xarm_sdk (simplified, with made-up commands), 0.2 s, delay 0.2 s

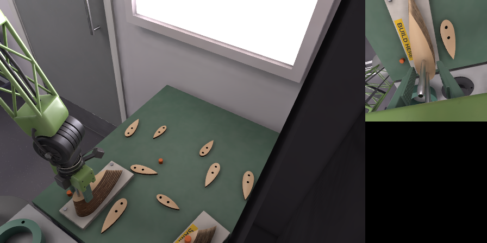R 601 -175 90, 0 0 -100, 79 -62 0, 49. Camera 816 -636 827, 11 71 -70, 99 -11 4
arm.set_servo_cartesian([601.2, -175.2, 90.1, 179.9, 0.2, 51.9])
arm.set_gripper_position(400)

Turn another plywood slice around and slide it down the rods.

arm.set_servo_cartesian([613.5, -151.1, 125.5, 179.9, 0.2, 51.9])
